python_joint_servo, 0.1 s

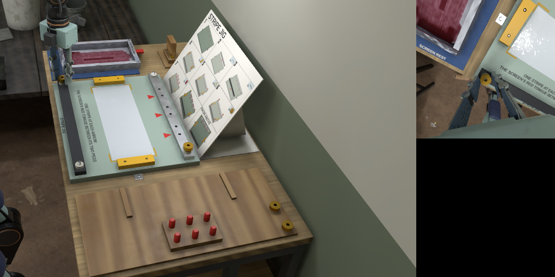R joints -92 57 -54 111 63 49 137, 318 355 62, -1 -1 -100, 72 -70 0, 34. Torso joints 428. Base. Camera 241 -1023 943, 32 71 -63, 94 -32 12
arm.servo_j([-1.604, 0.999, -0.936, 1.929, 1.108, 0.860, 2.386])
arm.gripper.move(0.034)
torso.move(0.428)
base.move(0.000, 0.000, 0.000)

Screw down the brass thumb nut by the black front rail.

arm.servo_j([-1.603, 0.998, -0.935, 1.928, 1.107, 0.859, 2.380])
arm.gripper.move(0.039)
